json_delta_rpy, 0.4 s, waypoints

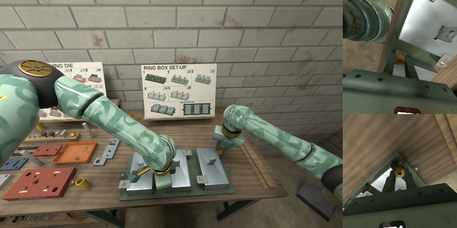R 434 -254 86, 0 0 -100, -46 -89 0, 24. L 313 20 81, 1 0 -100, 99 17 1, 26. Base. Camera 137 -5 571, 76 -4 -65, -5 -100 0

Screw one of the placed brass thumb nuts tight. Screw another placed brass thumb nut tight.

{"right": {"position": {"x": 0.5, "y": -1.0, "z": -0.6}, "rotation": {"roll": 0.1, "pitch": 0.2, "yaw": -51.1}, "grip": 0.00}, "left": {"position": {"x": 0.0, "y": 1.7, "z": -1.5}, "rotation": {"roll": 0.5, "pitch": 0.9, "yaw": -46.4}, "grip": 0.00}, "base": {"forward": 0.1, "left": 0.1, "turn_left": 0.0}}
